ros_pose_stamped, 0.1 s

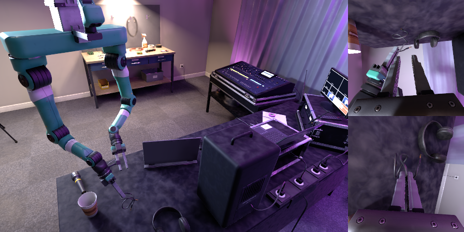R 374 -65 114, 60 20 -77, 80 -11 59, 4. L 255 22 163, 83 -29 -47, 33 94 0, 24. Base. Camera 1018 -356 1007, -60 61 -52, 70 71 2
right_pose: {position: {x: 0.3736, y: -0.0651, z: 0.1136}, orientation: {x: 0.682, y: 0.650, z: 0.304, w: 0.143}}
right_gripper: {position: 0.0038}
left_pose: {position: {x: 0.2547, y: 0.0223, z: 0.1632}, orientation: {x: 0.143, y: 0.845, z: -0.087, w: 0.508}}
left_gripper: {position: 0.0245}
base: {forward: 0.0000, left: 0.0000, turn_left: 0.000}

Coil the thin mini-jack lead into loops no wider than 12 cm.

right_pose: {position: {x: 0.3704, y: -0.0624, z: 0.0877}, orientation: {x: 0.705, y: 0.628, z: 0.297, w: 0.140}}
right_gripper: {position: 0.0000}
left_pose: {position: {x: 0.2545, y: 0.0220, z: 0.1632}, orientation: {x: 0.143, y: 0.845, z: -0.088, w: 0.508}}
